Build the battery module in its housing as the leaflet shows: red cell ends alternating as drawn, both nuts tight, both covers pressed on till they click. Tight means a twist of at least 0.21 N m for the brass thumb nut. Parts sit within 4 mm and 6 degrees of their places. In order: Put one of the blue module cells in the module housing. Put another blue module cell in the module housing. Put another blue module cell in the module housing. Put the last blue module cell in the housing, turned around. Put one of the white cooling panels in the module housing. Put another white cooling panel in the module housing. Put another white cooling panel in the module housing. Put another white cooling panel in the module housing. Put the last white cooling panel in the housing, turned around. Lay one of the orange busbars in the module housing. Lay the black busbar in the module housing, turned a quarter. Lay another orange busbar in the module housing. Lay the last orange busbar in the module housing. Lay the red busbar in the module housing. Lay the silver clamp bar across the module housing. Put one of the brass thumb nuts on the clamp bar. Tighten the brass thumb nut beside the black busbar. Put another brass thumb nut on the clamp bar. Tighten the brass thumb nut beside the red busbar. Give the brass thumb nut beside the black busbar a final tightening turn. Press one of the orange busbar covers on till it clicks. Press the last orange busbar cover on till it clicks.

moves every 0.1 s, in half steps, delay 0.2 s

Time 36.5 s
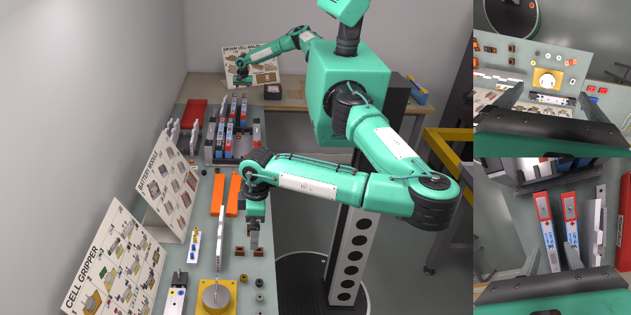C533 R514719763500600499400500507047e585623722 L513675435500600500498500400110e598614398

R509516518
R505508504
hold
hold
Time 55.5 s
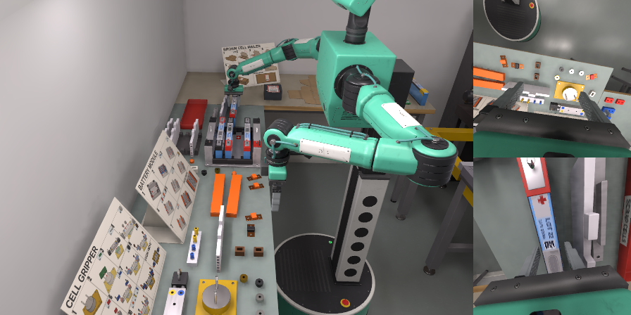C533 R499740775500600500400500507049e579645750 L530675472500600500497500400110e615614434

R503498499500500500460
R503498499500500500460
R503498499500500500460
hold
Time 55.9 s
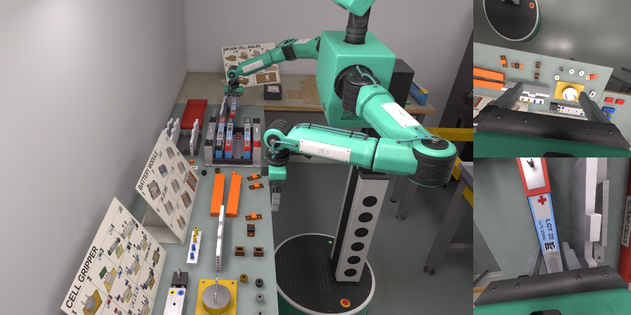C533 R499741775500600500400500507032e579645750 L531675472500600500497500400110e615614434

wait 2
R502466501
R500434500
R498394499
R498356493501506503500
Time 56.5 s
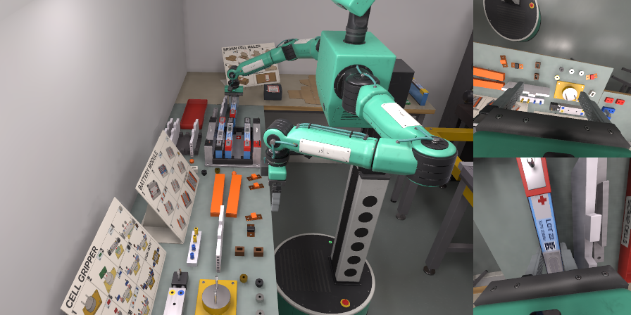C533 R500739775501600500400501506032e580643751 L530675473500600500497500400110e615615434

R502348482501516503500
R501360473501524504500
R501390465499530502500
R498410461499536502500
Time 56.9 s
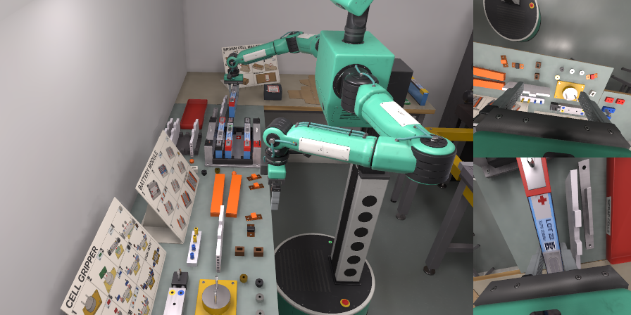C533 R500715773501600500401501514032e588632755 L531674473500600500497500400110e616614434

R499428460501538503500
R500436456501536504500
R504444455499536502500
R504450455499536502500
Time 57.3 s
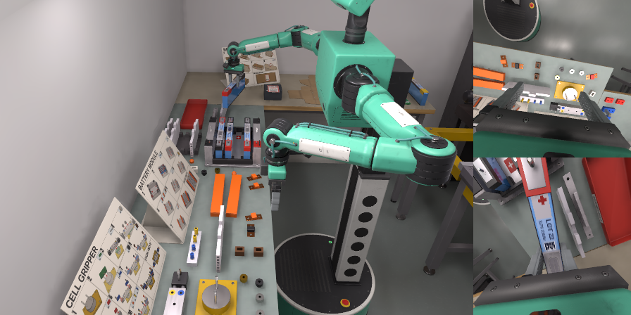C533 R500703766501600500407501537032e590628756 L530674473500600500497500400110e615614434

R502458454501536503500
R502464456501536503500
R502470456499536502500
R504472457500536500500
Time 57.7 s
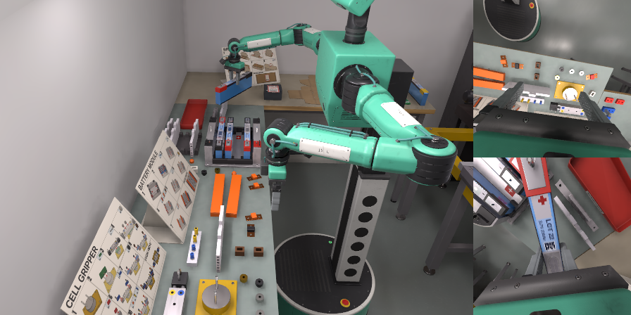C533 R500695756500600500424500565032e593626757 L530674473500600500497500400110e616614434

R506474456500534500500
R505476453502536501500
R504478455501536503500
R504480455499534502500e490498499
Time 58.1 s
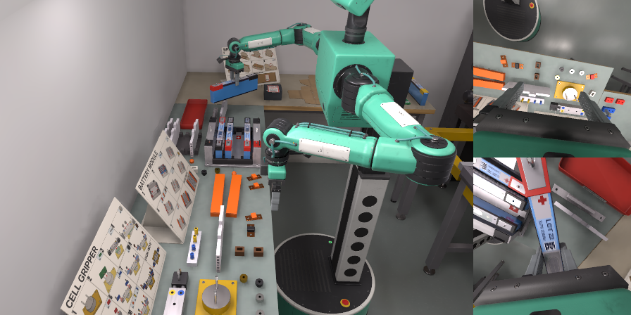C533 R501693747501600500445501584032e593626757 L530674473500600500497500400110e616614434

R504482455500534500500e490498499
R504484455502536501500e486502498
R504484455502536501500e488502498
R505484453499534502500
